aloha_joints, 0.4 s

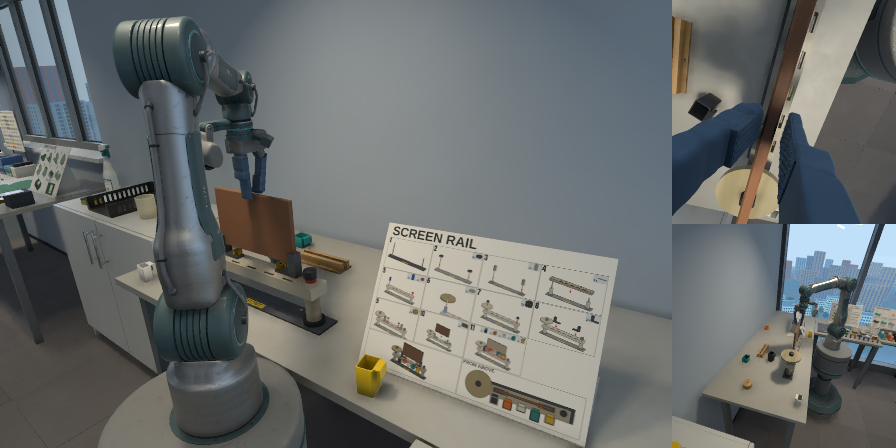R joints -52 0 105 0 75 -52, 284 326 311, 0 0 -100, -97 -25 0, 20. Torso joints 63. Base. Camera -145 -645 588, 54 77 -34, 80 -59 -7
[-0.907, -0.004, 1.827, 0.004, 1.315, -0.914, 0.23, 0.063, 0.000, 0.000, 0.000]

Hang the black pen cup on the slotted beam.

[-0.843, 0.123, 1.581, 0.074, 1.486, -1.222, 0.62, 0.063, 0.000, 0.000, 0.000]
